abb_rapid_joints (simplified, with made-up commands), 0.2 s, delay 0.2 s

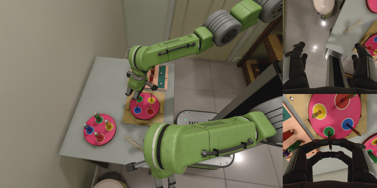R joints -28 5 52 34 26 -103 -7, 542 16 68, 13 -4 -99, 39 92 1, 1, tips 18 -8 130, 18 9 131, -18 5 128, -18 -5 129. L joints 21 -28 77 61 124 143 -146, 427 331 164, -1 0 -100, 37 -93 0, 126, tips 18 74 147, 18 -74 147, -18 -74 147, -18 74 147. Torso joints 799. Base. Camera 468 393 696, 6 -51 -86, -99 -11 -1
T_ROB_R: MoveAbsJ [-27.6,4.8,52.4,33.7,26.2,-102.6,-7.4], v10, fine, tool0;
T_ROB_R: g_MoveTo 0.5;
T_ROB_R: Set_thumb [18.5,-7.8,129.5];
T_ROB_R: Set_index [18.4,8.7,130.5];
T_ROB_R: Set_middle [-18.4,5.2,128.4];
T_ROB_R: Set_ring [-18.4,-5.1,128.7];
T_ROB_L: MoveAbsJ [20.9,-27.9,76.6,61.5,123.5,143.0,-145.6], v10, fine, tool0;
T_ROB_L: g_MoveTo 126.1;
T_ROB_L: Set_thumb [18.4,74.0,146.6];
T_ROB_L: Set_index [18.4,-74.1,146.5];
T_ROB_L: Set_middle [-18.4,-74.1,146.5];
T_ROB_L: Set_ring [-18.4,74.1,146.5];
Set_torso [799.2];
Set_base [0.0,0.0,0.0];

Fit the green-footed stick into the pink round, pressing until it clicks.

T_ROB_R: MoveAbsJ [-27.8,3.3,55.3,34.3,27.4,-105.5,-6.1], v60, fine, tool0;
T_ROB_R: g_MoveTo 0.0;
T_ROB_R: Set_thumb [18.6,9.7,115.3];
T_ROB_R: Set_index [18.4,-19.3,107.5];
T_ROB_R: Set_middle [-18.4,-18.1,109.4];
T_ROB_R: Set_ring [-18.4,18.2,108.7];
T_ROB_L: MoveAbsJ [21.0,-28.1,76.7,61.6,123.5,143.1,-145.7], v10, fine, tool0;
Set_base [0.1,0.0,0.0];
